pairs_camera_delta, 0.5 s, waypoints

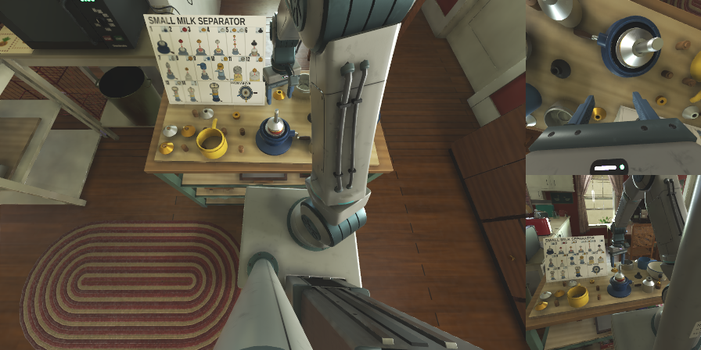R 59 -281 678, 1 37 93, -93 35 -13, 69. Base. Head 3 69. Camera 678, 0 -36 -93

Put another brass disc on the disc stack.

position x=+19 y=-101 z=+126 rotation rx=+0.0 ry=-8.4 rz=-22.1
